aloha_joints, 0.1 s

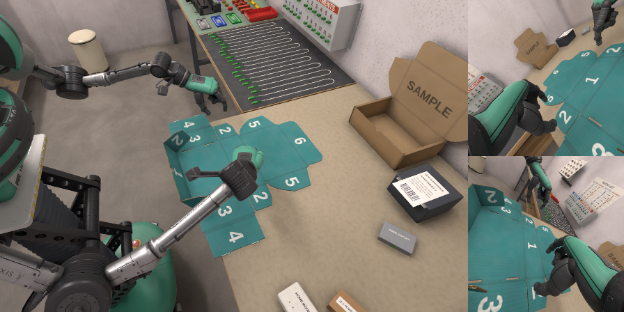R joints 36 24 -25 82 68 -68 -49, 559 -103 89, 13 18 -98, 41 89 22, 47, tips 13 5 124, 15 89 124, 6 44 74, -10 40 66, -21 39 60. L joints 20 32 -21 105 33 -54 6, 556 170 97, 26 -11 -96, -89 35 -28, 27, tips 15 -17 124, 16 -76 125, 6 -44 73, -10 -40 65, -22 -39 58. Torso joints 340. Base. Camera 419 -531 693, 17 62 -76, 95 -30 -4
[0.341, 0.564, -0.363, 1.827, 0.575, -0.944, 0.100, 0.29, 0.015, -0.017, 0.124, 0.016, -0.076, 0.125, 0.006, -0.044, 0.073, -0.010, -0.040, 0.065, -0.022, -0.039, 0.058, 0.623, 0.417, -0.431, 1.430, 1.185, -1.186, -0.858, 0.49, 0.013, 0.005, 0.124, 0.015, 0.089, 0.124, 0.006, 0.044, 0.074, -0.010, 0.040, 0.066, -0.021, 0.039, 0.060, 0.340, 0.000, 0.000, 0.000]

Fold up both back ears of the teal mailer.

[0.331, 0.612, -0.348, 1.754, 0.735, -0.766, -0.055, 0.49, 0.013, -0.004, 0.123, 0.015, -0.089, 0.124, 0.006, -0.044, 0.074, -0.010, -0.040, 0.067, -0.022, -0.039, 0.060, 0.552, 0.437, -0.350, 1.452, 1.184, -1.067, -0.825, 0.49, 0.013, 0.005, 0.124, 0.015, 0.090, 0.124, 0.007, 0.043, 0.075, -0.010, 0.040, 0.066, -0.021, 0.039, 0.060, 0.340, 0.000, 0.000, 0.000]
